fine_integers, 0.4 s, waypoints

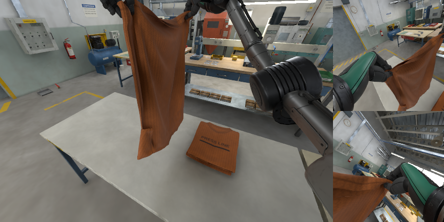R 783 -253 721, 77 18 -61, 60 12 79, 0, tips 16 39 124, 22 52 126, 3 48 125, -13 47 121, -27 49 109. L 496 -9 733, 43 -25 -87, -83 -48 -27, 0, tips 14 -43 124, 22 -51 126, 3 -48 126, -12 -47 121, -28 -49 110. Base. Head -11 36. Camera 87 -17 713, 79 -16 -59, -20 -98 0
78344,-25299,72103,15202,18822,9299,0,1583,3935,12398,2182,5220,12624,320,4798,12525,-1272,4683,12117,-2727,4913,10922,49579,-892,73252,-25689,15965,-8056,0,1433,-4263,12401,2211,-5086,12587,311,-4803,12602,-1239,-4723,12131,-2789,-4852,10951,0,0,0,-1994,6302

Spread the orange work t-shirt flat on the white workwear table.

78307,-25273,72172,15256,18802,9247,0,2183,8182,9710,1786,2363,11108,556,3515,11758,-1270,4718,12159,-2732,4987,10921,49559,-878,73271,-25708,15853,-8238,0,2144,-8544,9633,1765,-2404,11174,566,-3362,11726,-1239,-4717,12132,-2784,-4848,10951,-9,-17,1,-1995,6302
